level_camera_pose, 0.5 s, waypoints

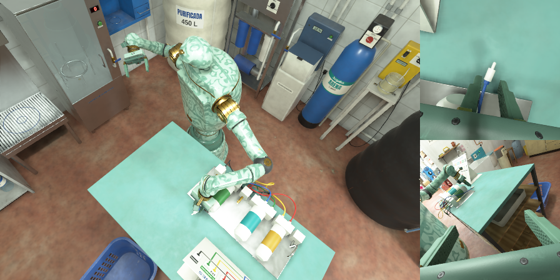R -329 969 1020, 24 31 -92, -95 29 -15, 110. L 45 1136 304, -19 96 -21, -74 0 67, 28. Base. Camera 1186, 8 85 52, 100 -9 0
R418742505524531408405529485110 L511784326481596479426500567028 B500500500

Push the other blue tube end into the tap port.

L510793324481596479426499567028
